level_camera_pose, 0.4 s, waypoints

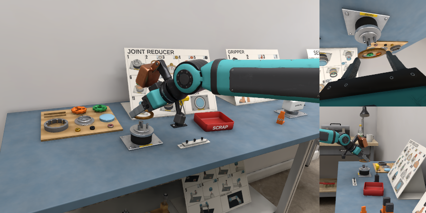R -31 293 689, -59 67 46, -62 0 -79, 76. Camera 1258, 3 37 93, 100 -8 0
R492573422441567546438500421076

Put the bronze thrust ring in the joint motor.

R493580422441567546438500421066
